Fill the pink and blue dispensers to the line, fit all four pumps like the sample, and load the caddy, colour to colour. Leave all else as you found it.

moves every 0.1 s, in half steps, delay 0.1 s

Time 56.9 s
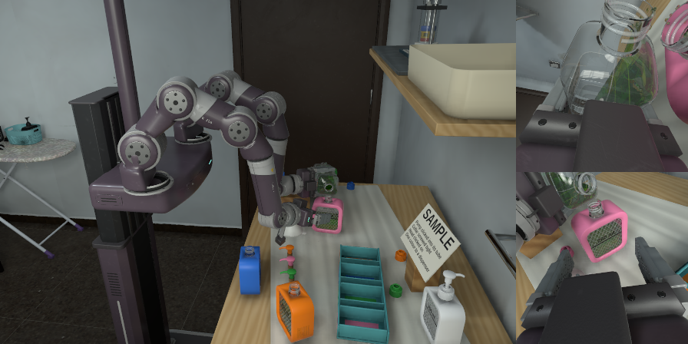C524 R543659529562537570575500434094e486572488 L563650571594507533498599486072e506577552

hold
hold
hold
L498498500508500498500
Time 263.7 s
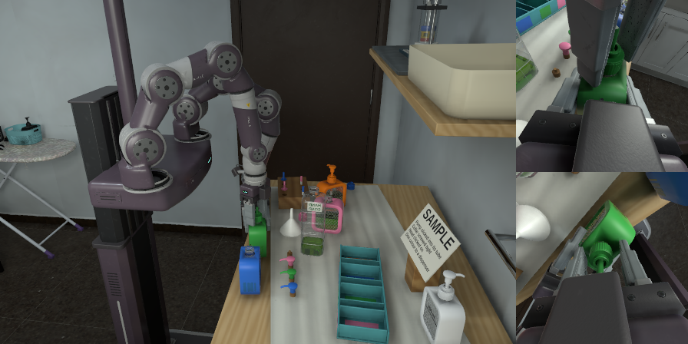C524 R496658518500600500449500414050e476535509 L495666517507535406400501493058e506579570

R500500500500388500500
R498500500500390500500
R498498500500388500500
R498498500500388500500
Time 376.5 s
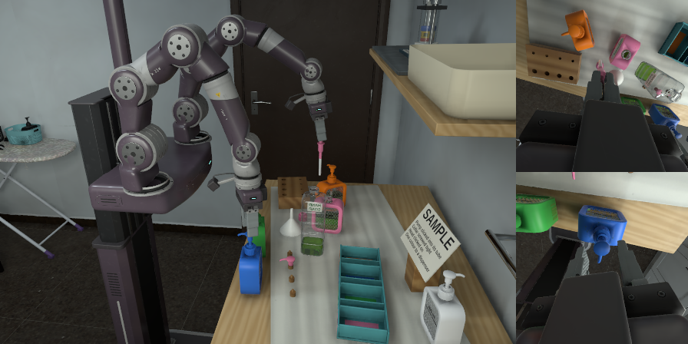C524 R492641475501600500527499404045e459522481 L552609560518598500494501400007e481521572

L516524426498540500500
L507544454498530500500
L502548482500518500500
L498534496500510500500
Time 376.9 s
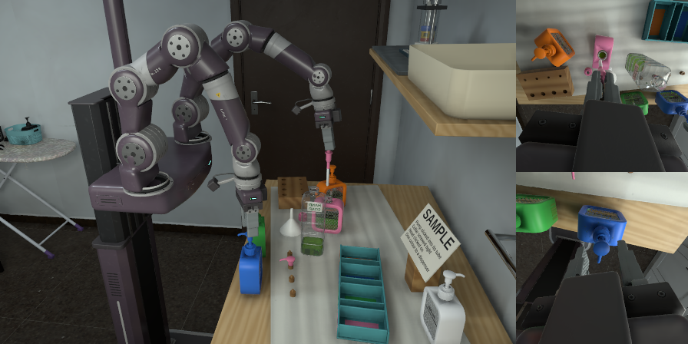C524 R492641475501600500527500404045e459522481 L555613545516599494466500406007e486525567

hold
hold
hold
hold
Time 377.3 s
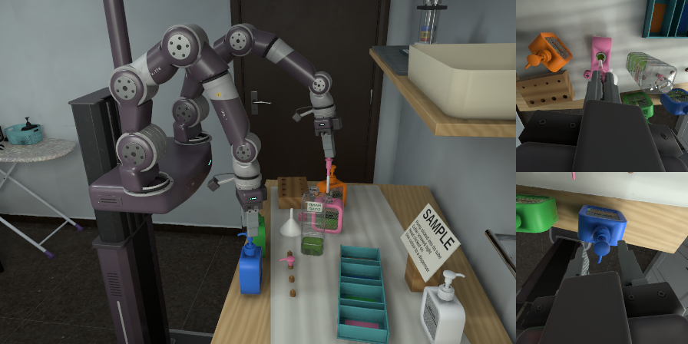C524 R492641475501600500527500404045e459522481 L555618545516599494462500408007e488527566

hold
hold
L498498502
hold
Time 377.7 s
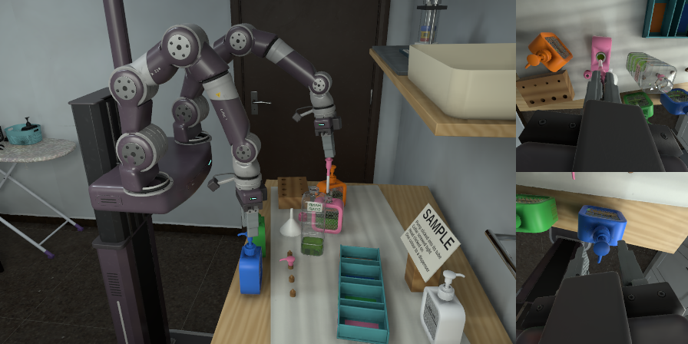C524 R492641475501600500527500404045e459522481 L555618544516599494462500408007e488527566

hold
hold
hold
hold
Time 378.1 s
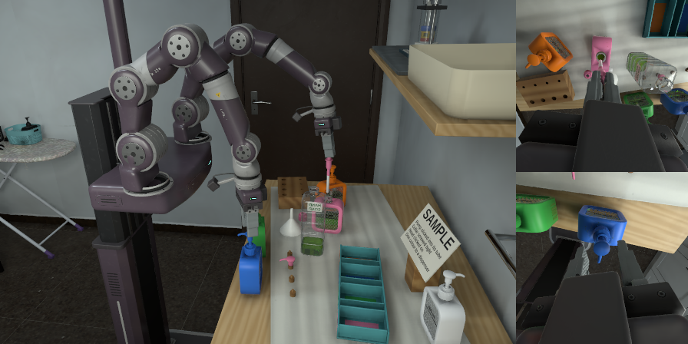C524 R492641475501600500527500404045e459522481 L555618545516599494462500408007e488527566

hold
L502506500
L506518498
L504536498
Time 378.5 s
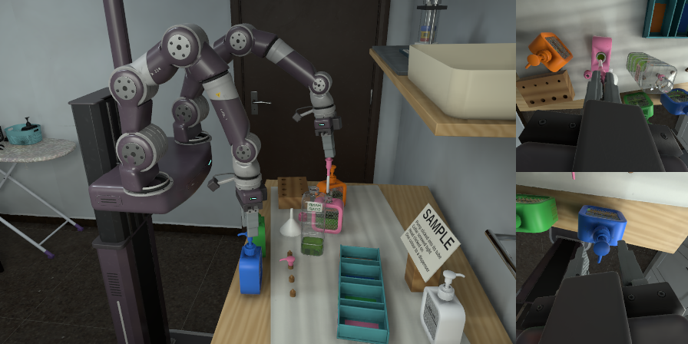C524 R492641475501600500527500404045e459522481 L556618545516599494462500408007e488527566

L502550500
L500564500
L498574500
L498576500
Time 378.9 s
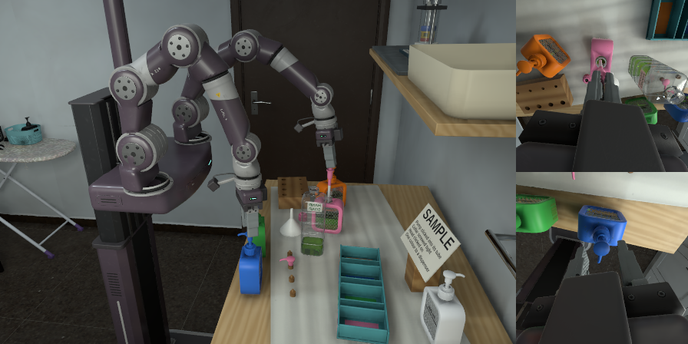C524 R492641475501600500527500404045e459522481 L557629544515599494462500408007e492532565

L498570502
L498558502
L498548502
L498536500
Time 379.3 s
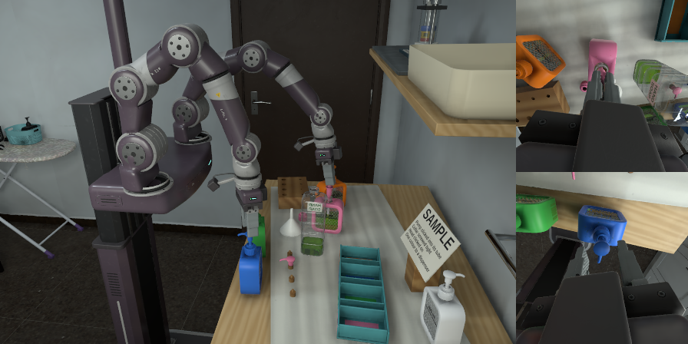C524 R492641475501600500527500404045e459522481 L557643544516599494462500408007e497540563

L498526500
L498516500
L498508500
hold
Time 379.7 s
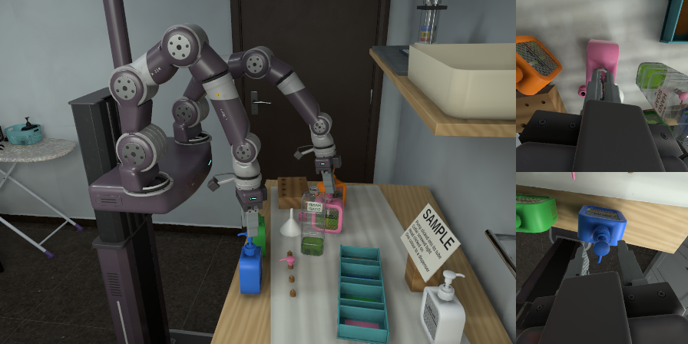C524 R492641475501600500527500404045e459522481 L557650544516599494462500408007e500544563

hold
hold
hold
hold
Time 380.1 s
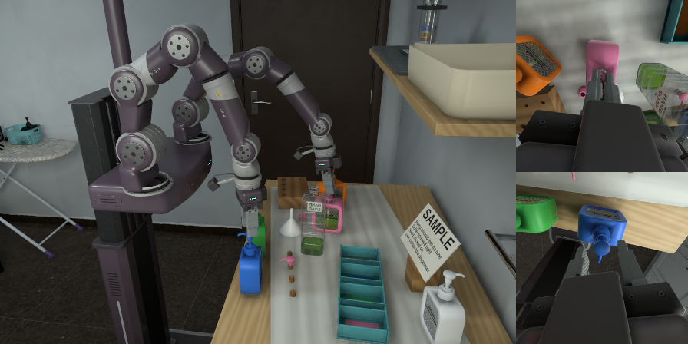C524 R492641475501600500527500404045e459522481 L557650544516598494462500408007e500544563

hold
hold
hold
hold
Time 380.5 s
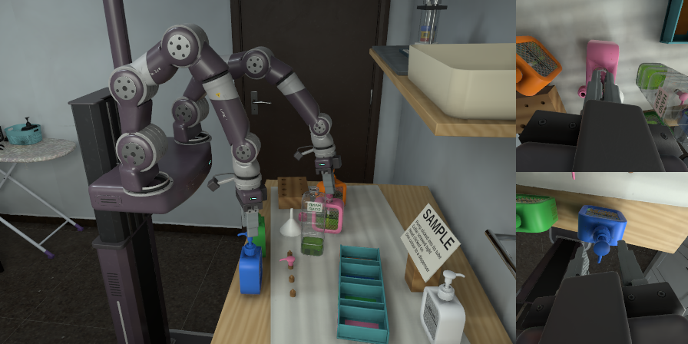C524 R492641475501600500527500404045e459522481 L557650544516599494462500408007e500544563

hold
hold
hold
hold
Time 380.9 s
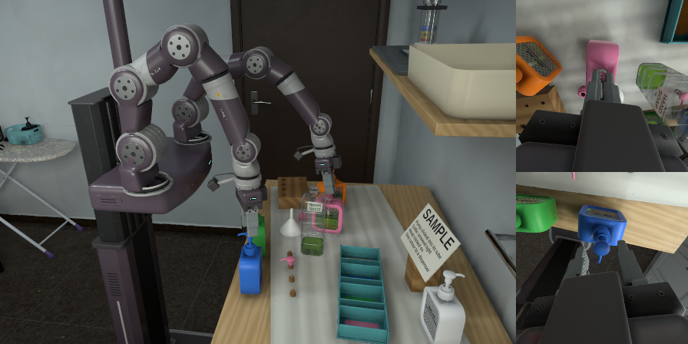C524 R492641475501600500527500404045e459522481 L557650544516599494462500408007e500544563

hold
hold
hold
hold
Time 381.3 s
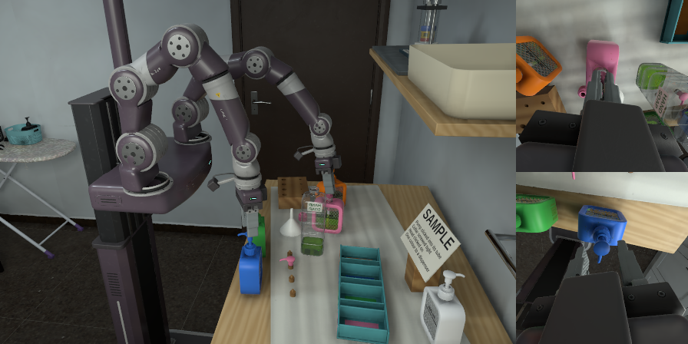C524 R492641475501600500527500404045e459522481 L557650544516599494462500408007e500544563

hold
hold
hold
hold
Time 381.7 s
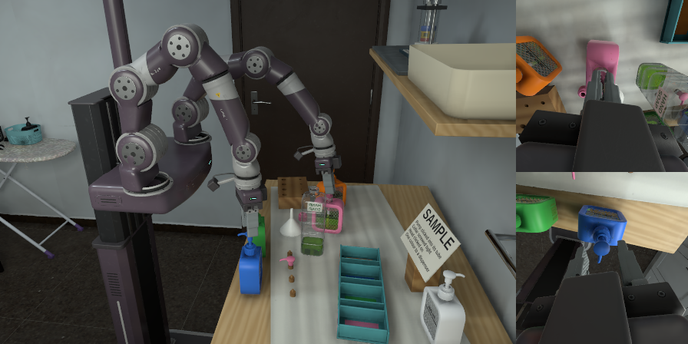C524 R492641475501600500527500404045e459522481 L557650544516599494462500408007e500544563

hold
hold
hold
hold
